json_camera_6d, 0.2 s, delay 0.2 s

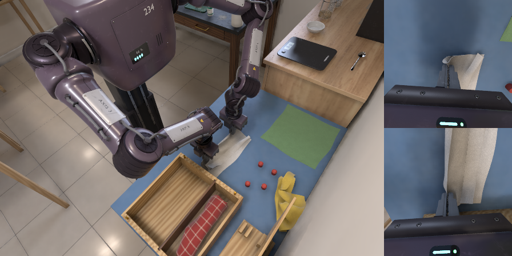R 57 123 980, 10 58 81, 76 48 -44, 2. L 181 14 1044, 10 58 81, 75 48 -45, 2. Base. Camera 901, -10 -59 -80
{"right": {"position": [0.057, 0.123, 0.980], "rotation": [0.647, -0.657, 0.388, 0.755, 0.482, -0.444], "gripper": 0.002}, "left": {"position": [0.181, 0.014, 1.044], "rotation": [0.651, -0.653, 0.388, 0.752, 0.484, -0.448], "gripper": 0.002}, "base": [0.000, 0.000, 0.000]}

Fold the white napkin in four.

{"right": {"position": [0.035, 0.087, 0.958], "rotation": [0.647, -0.655, 0.390, 0.756, 0.483, -0.443], "gripper": 0.000}, "left": {"position": [0.156, -0.025, 1.023], "rotation": [0.650, -0.655, 0.385, 0.753, 0.485, -0.445], "gripper": 0.001}, "base": [0.000, 0.000, 0.000]}
